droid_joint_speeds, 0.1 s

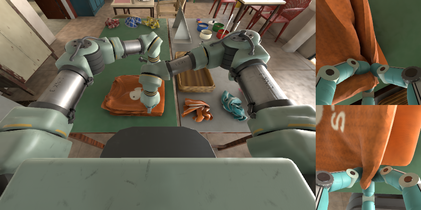R joints 93 9 -106 112 -122 84 22, 389 45 889, 5 9 -100, -52 -85 -10, 5, tips 0 -13 144, 8 6 143, -7 4 142. L joints 88 7 -101 63 -117 88 34, 618 16 890, 12 -4 -99, 99 4 12, 5, tips 0 11 143, 10 -1 142, -8 -5 142. Torso joints 369. Base. Head 0 58. Camera 96 1 1388, 53 0 -85, 0 -100 0

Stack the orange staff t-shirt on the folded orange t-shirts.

[0.01, 0.17, -0.03, 0.09, -0.01, -0.03, -0.07, 0.85, 0.000, 0.000, 0.000, 0.000, 0.000, 0.000, 0.000, 0.000, 0.000, -0.02, -0.17, 0.00, -0.26, 0.03, 0.01, -0.10, 0.85, 0.000, 0.000, 0.000, 0.000, 0.000, 0.000, 0.000, 0.000, 0.000, 0.000, 0.000, 0.000, 0.00, 0.00, 0.00]
